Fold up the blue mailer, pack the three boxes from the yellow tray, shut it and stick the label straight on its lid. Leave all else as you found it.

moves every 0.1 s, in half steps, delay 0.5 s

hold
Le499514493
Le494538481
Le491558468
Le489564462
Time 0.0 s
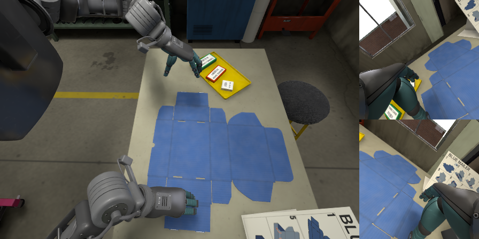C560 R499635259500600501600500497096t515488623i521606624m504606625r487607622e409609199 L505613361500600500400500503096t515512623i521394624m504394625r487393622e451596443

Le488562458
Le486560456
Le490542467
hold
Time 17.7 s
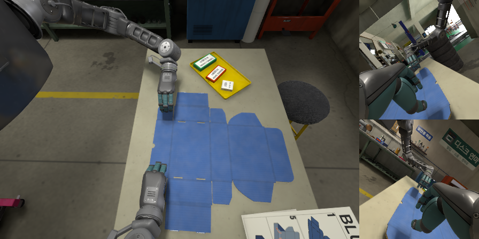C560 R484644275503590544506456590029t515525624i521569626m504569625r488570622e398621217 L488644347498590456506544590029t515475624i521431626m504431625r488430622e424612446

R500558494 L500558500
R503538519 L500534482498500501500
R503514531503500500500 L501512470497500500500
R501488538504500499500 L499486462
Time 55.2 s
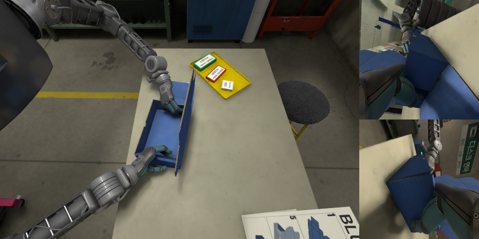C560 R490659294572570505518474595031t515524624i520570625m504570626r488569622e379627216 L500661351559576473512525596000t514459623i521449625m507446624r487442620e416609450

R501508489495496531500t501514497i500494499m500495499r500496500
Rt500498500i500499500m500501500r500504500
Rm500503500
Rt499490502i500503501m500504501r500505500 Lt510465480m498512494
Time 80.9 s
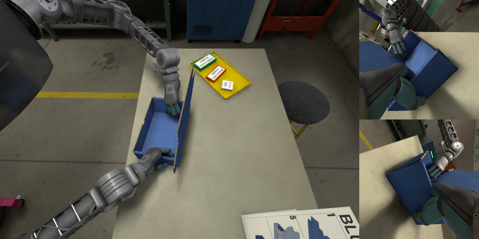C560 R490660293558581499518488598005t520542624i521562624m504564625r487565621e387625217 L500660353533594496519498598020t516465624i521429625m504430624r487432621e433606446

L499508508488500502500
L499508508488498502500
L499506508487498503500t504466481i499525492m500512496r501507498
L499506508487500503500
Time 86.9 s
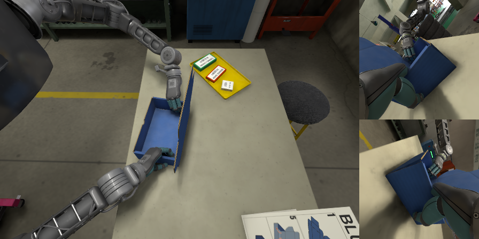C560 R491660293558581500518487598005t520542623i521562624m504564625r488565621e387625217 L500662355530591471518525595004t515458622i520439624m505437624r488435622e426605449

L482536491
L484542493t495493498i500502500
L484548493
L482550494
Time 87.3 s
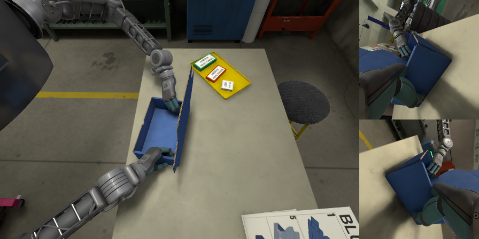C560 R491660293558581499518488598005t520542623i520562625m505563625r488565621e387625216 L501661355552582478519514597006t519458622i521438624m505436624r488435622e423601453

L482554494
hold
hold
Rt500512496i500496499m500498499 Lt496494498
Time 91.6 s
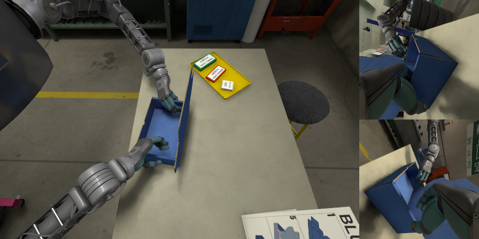C560 R486640294560580508511481598034t515522624i520571625m504571625r488572621e387621212 L498655354562576478517514598034t515478624i521429626m504429625r488428622e421597456

R524426466514456501500 L500472503500500506500
R532432467514458501500 L498476501500500506500
R534440469513462502500 L498480501500500506500
R527456477510472502500 L498486501
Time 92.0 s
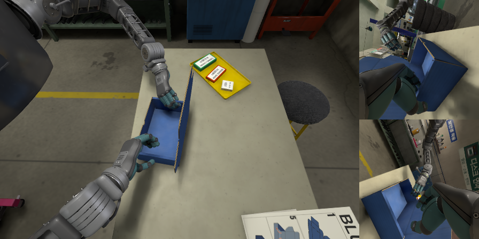C560 R482623290552580530486473595034t515522624i520571625m504572625r488572621e390613205 L497648354559578477517516597034t515478624i521429626m504429625r488428622e422593458

R518470484506482500500 L500490503
R508488494503490500500
hold
hold
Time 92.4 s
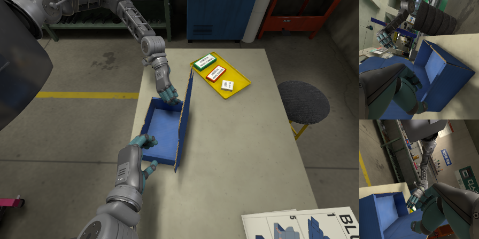C560 R486608283537575554457463582034t515522624i520571625m504572625r488572621e403608209 L497642354555580476517517597034t515478624i521429626m504429625r488428622e424588459

R500500500
hold
hold
hold
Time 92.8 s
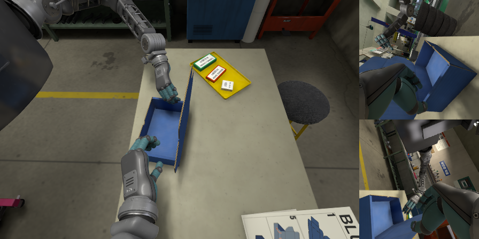C560 R488603281532574559450460577034t515522624i520571625m504572625r488572621e408606211 L497641355555580476517517597034t515478624i521429626m504429625r488428622e424586459

L499500498
R500498500
hold
L499500498
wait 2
R499500496 L500500497500502500500 B500500501
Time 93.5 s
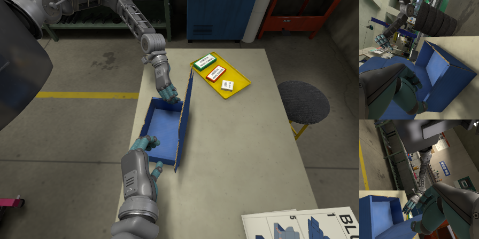C560 R488603281532574559450460577034t515522624i520571625m504572625r488572621e409606211 L497641355555580476517517597034t515478624i521429626m504429625r488428622e424587459

R495500491500502500500 L502500490 B501500504
R490500482500504500500 L501500483500504500500 B501501509
R485500476500506500500 L502500475500506500500 B502501514
R482500473500508500500 L502500472500508500500 B502500518
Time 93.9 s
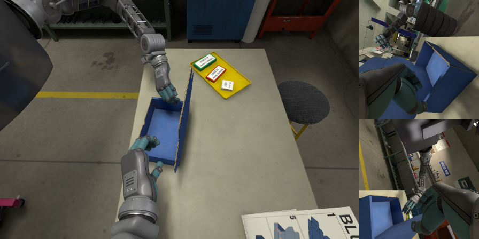C560 R488603281532574559450460577034t515522624i520571625m504572625r488572621e409606211 L497641355555580476517517597034t515478624i521429626m504429625r488428622e424587459

R480502470500508500500 L503502466500508500500 B503500520
R480500464500508500500e463494471 L503500463500508500500 B503501521
R480500467500508500500 L501500467501508502500 B503501521
R481500472500508500500 L502500472500508500500 B503500520
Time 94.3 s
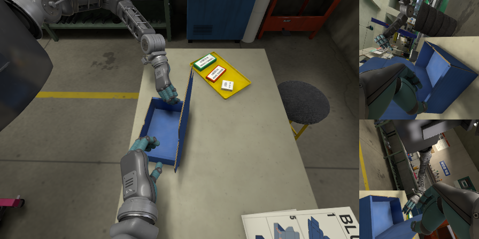C560 R488603281532574559450460577034t515522624i520571625m504572625r488572621e409606210 L497641354554580476517517597034t515478624i521429626m504429625r488428622e422591459

R484500475500506500500 L501502473500506500500 B502500517
R487500479500504500500 L501500476498504501500 B502501513
R494500490 B501501508
R497500497500502500500 L500500497500502500500
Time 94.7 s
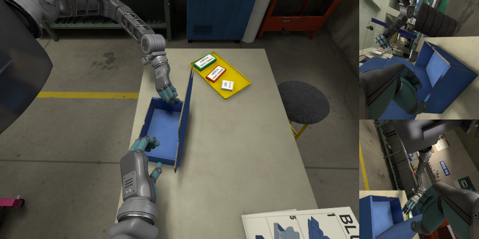C560 R488603281532574559450460577034t515522624i520571625m504572625r488572621e410606207 L497641354554580476517517597034t515478624i521429626m504429625r488428622e419599457

R499500498
hold
L500500500
hold
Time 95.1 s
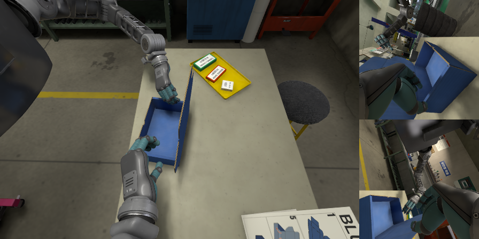C560 R489603281532574559450460577034t515522624i520571625m504572625r488572621e411606205 L497641355554581476517518597034t515478624i521429626m504429625r488428622e417603456

hold
hold
L494498518500496503500t500508500i500492500m500492500r500492500
L490498540501490504500t500517500i500483500m500483500r500485500
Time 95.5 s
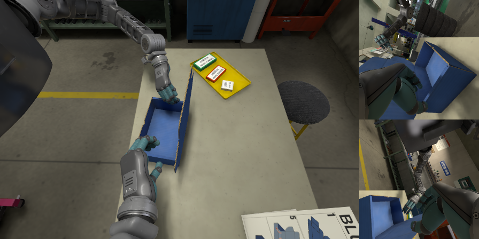C560 R488603281533574559450460577034t515522624i520571625m504572625r488572621e410606205 L497641355554581476517517597034t515478624i521429626m504429625r488428622e417603456

L491496573502480509500r500485500
L499496598503472513500r500490500
L521494614503468516500
L543496618502468514500
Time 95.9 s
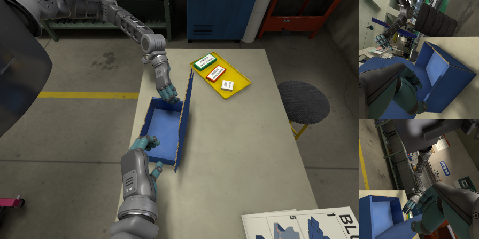C560 R488603281532574559450461577034t515522624i520571625m504572625r488572621e410606205 L497641355554581476517517597034t515478624i521429626m504428625r488428622e417603456

L568496613503470513500
L582498606503472513500
L594498598502476512500
L600498596501476510500
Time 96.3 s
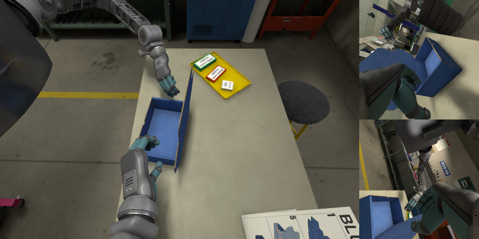C560 R488603281532574559450460577034t515522624i520571625m504572625r488572621e410606205 L497641374550585487498516599067t515494624i521412626m504412625r487412622e411585465

L602498595502478509500
L598500593503476510500
L584502586503472513500
L566506580505466515500
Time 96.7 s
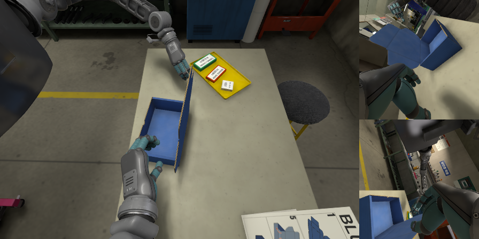C560 R488603281532574559450460577034t515522624i520571625m504572625r488572621e410606205 L510640393545589496480514597067t515495624i521412626m504412625r487411622e411580466

L544510570504462517500
L525512560504460517500
L512510542505466515500
L506506529503476510500
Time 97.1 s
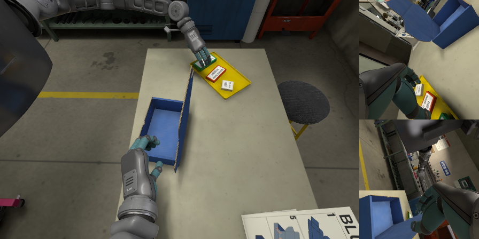C560 R488603281533574559450461577034t515522624i520571625m504572625r488572621e410606205 L530640412538592504464511593067t515495624i521412626m504412625r487411622e419592460

L503504513
L501500504501496502500
hold
L500498500
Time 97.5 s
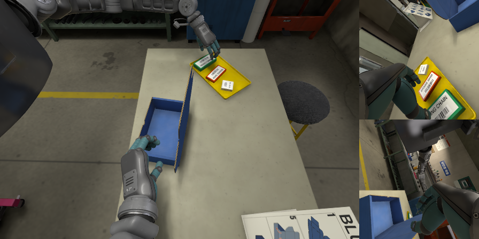C560 R488603281533574559450461577034t515522624i520571625m504572625r488572621e410606205 L538643426523596515439502579067t515495624i521412626m504412625r487411622e426594456

hold
L498508501t500499500m500501500r500501500
L495522504
L492540506
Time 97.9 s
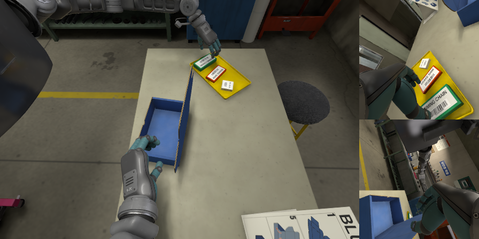C560 R488603281532574559450460577034t515522624i520571625m504572625r488572621e410606205 L538643428519597517435500576067t515495624i521412626m504412625r487411622e427594456

L489558509
L489560509
L492554506
L498538501
L502528496
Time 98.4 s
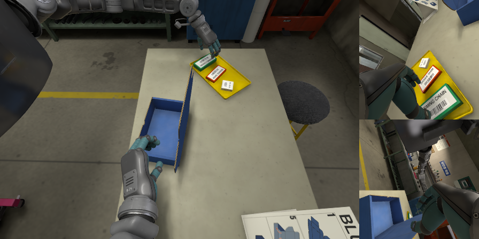C560 R488603281532574559450460577034t515522624i520571625m504572625r488572621e410606205 L538645428520596517435500576067t515494624i521412626m504412625r487412622e427594456

L505518493
L508514491
L508512494
L505514496
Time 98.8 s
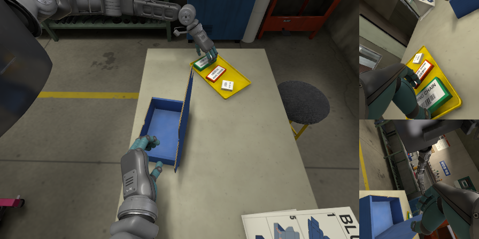C560 R488603281532574559450460577034t515522624i520571625m504572625r488572621e410606205 L536657430520597517435500576066t515494624i521412626m504413625r488412622e425598455

L502512499
Lt500499500
hold
Lt500498500
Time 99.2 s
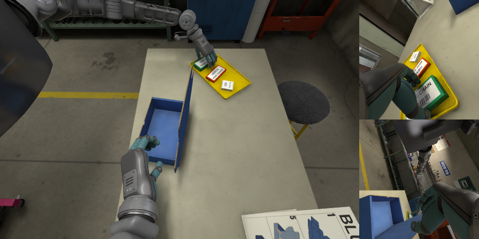C560 R488603281532574559450460577034t515522624i520571625m504572625r488572621e410606205 L537660428520597517435500576067t515495624i521412626m504413625r488412622e426600453

hold
Lt500499500i500504500m500505500r500505500
hold
Li500504500m500505500
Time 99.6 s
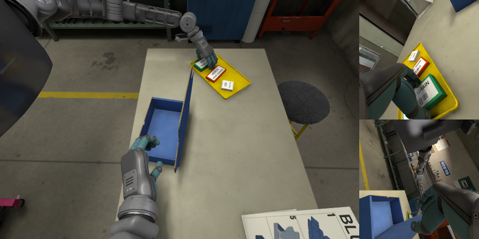C560 R488603281532574559450460577034t515522624i520571625m504572625r488572621e410606205 L537662428520597517435500576067t515495624i521412626m504413625r488412622e427601452

Li500504500m500505500r500505500
Li500504500m500505500r500505500
Li500505500m500505500r500505500
Li500505500m500505500r500505500
Li500505500m500505500r500505500
Li500506500m501500500r500505500
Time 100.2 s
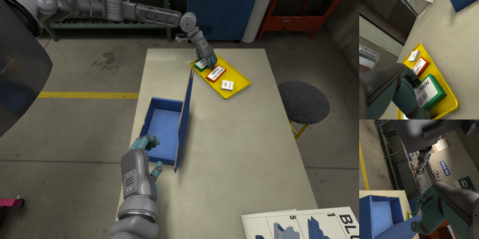C560 R488603281532574559450460577034t515522624i520571625m504572625r488572621e410606205 L537662428520597517435500576062t515494624i521416626m504418625r488417622e427601452

Li500506500m500499500r500506500
L500502500t500497501i500501500m500501500r500501500
Lt500489500i500503499m500503499r500502499
Lt501482499i500506498m500505499r500502499
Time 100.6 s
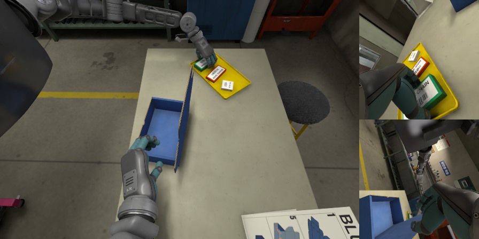C560 R488603281532574559450460577034t515522624i520571625m504572625r488572621e410606205 L537662428520597517435500576056t515495624i521424626m504424625r488425622e427601452

Lt501478499i500509498m500505499
Lt501480499i499510498
Lm500506499
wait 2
L500488500
L499474498
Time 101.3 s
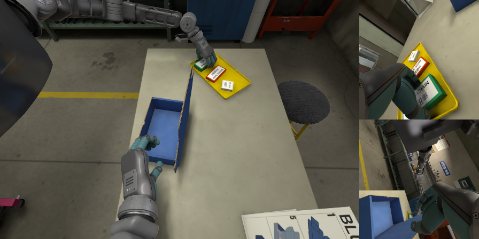C560 R488603281532574559450460577034t515522624i520571625m504572625r488572621e410606205 L537662428520597517435500576052t515493624i521426625m504425625r487426622e427601452

L502450499e499474514
L500434497500502500500
L501424489500512500500t499481498
L495432473500522500500
L490444454499534498500
L478458440500540500500
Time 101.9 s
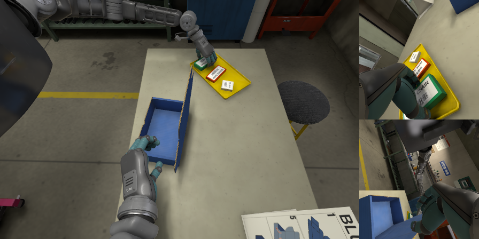C560 R488603281532574559450460577034t515522624i520571625m504572625r488572621e410606205 L537658428519597517435500576052t516493625i520425625m504425625r487426622e426599454

L459472427498540501500
L440482420498534501500
L419494414501528502500
L406496412500524500500t498481499
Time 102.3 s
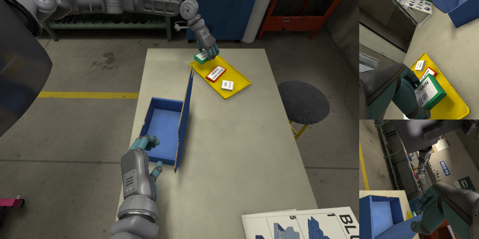C560 R488603281532574559450460577034t515522624i520571625m504572625r488572621e410605205 L537646424521596515443500582052t516493624i520425625m504425625r487426622e427595455

L401500408500522500500
L402500407498522501500
L410500401498524501500
L419500396498526501500
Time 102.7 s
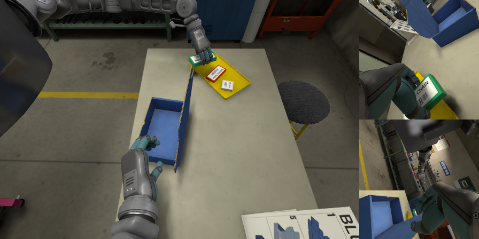C560 R488603281532574559450460577034t515522624i520571625m504572625r488572621e410605205 L525640407525597509468500595052t516493624i520425625m504425625r487426622e424593457

L432500387500528500500
L444498379500530500500
L458496373498528501500e549564450
L469494371498522501500
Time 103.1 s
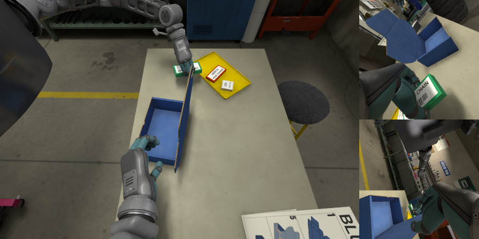C560 R488603281532574559450460577034t515522624i520571625m504572625r488572621e410605205 L505640389526597505483500599052t515493624i520426625m504425625r487426622e418589462

L476494373500518500500
L480498378500516500500
L484514401498512501500
L490532430498508501500
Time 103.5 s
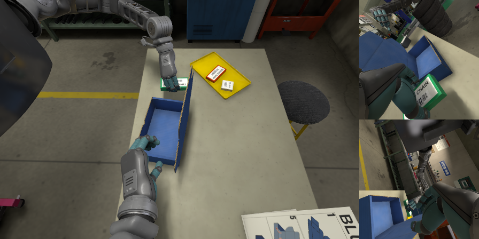C560 R488603281532574559450460577034t515522624i520571625m504572625r488572621e410605205 L494640369526596500500500600052t515493624i520426625m504425625r487426622e421595458

L493554464500504500500
L497568487
L499572498
L500566500
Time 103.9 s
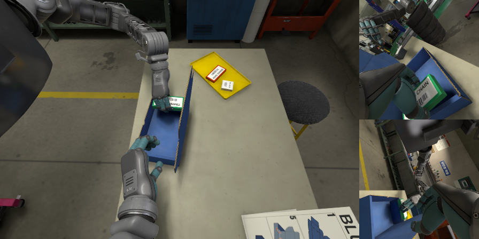C560 R488603281532574559450461577034t515522624i520571625m504572625r488572621e410605205 L489640344526597497513500599052t515493624i520426625m504425625r487426622e432608444

L501550502
L501538502
L501524502
L500514500
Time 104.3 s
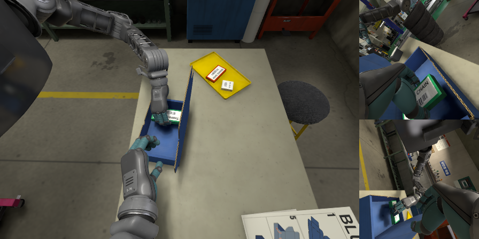C560 R488603281532574559450461577034t515522624i520571625m504572625r488572621e410605205 L487651337525597496515500599052t514493624i520426625m504425625r487426622e434614437

L500506500
hold
hold
Lt499490500i500505500m500503500r500502500
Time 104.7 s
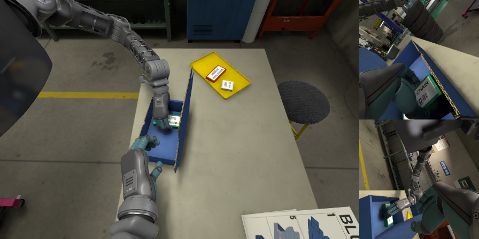C560 R488603281532574559450460577034t515522624i520571625m504572625r488572621e410605205 L487661337525597496516500599052t514493624i520426625m504425625r487426622e431617436

Lt501500500i501500500m500501500r500501500
Lt500502500i500498500m500498500r500498500
Lt500504500i500496500m500496500r500495500
Lt500509500i499484500m500484500r500486500
Lt500512500i500481500m500480500r500481500
Lt500505500i500482500m500485500r500484500
Lt500498500i501492500
Li501499500
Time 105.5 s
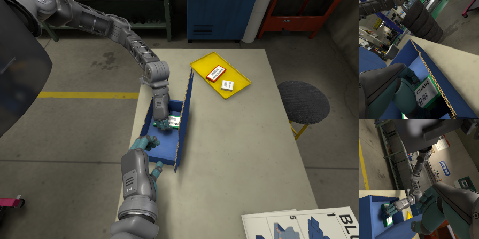C560 R488603281532574559450460577034t515522624i520571625m504572625r488572621e410606205 L488662337526597496516500599057t514496624i521423625m503423625r487424622e431617436

L500500500i500502500
Lm501500500
hold
hold
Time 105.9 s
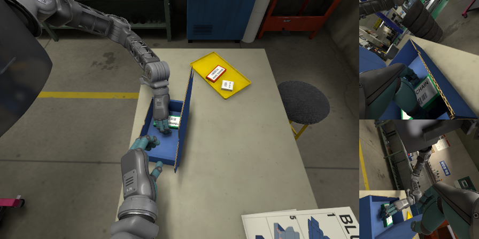C560 R488603281532574559450460577034t515522624i520571625m504572625r488572621e410606205 L487662337526597496516500599085t514504625i521403626m503405626r487405622e431617436

L500488500
L500472500
L500448500
L500430500
L501418504
L503418513
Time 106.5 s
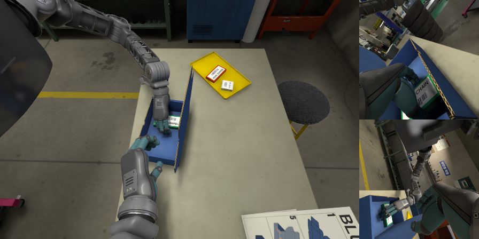C560 R488603281532574559450460577034t515522624i520571625m504572625r488572621e410606205 L487662337525597496516500599081t515502625i521405626m504405626r487404622e431617436

L507434536500496500500
L510456565500490500500
L514482596501486502500
L518498616500484500500
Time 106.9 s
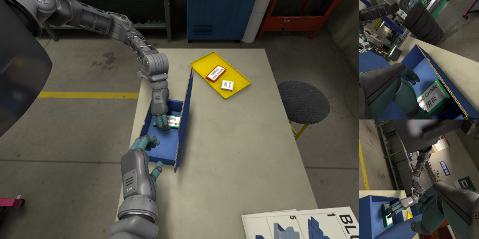C560 R488603281532574559450460577034t515522624i520571625m504572625r488572621e410606205 L487649337526597496515500599081t515502625i521405626m504405626r487404622e434614437

L525506625500480500500
L531506626500476500500
L541504620500470500500
L553502612500466500500
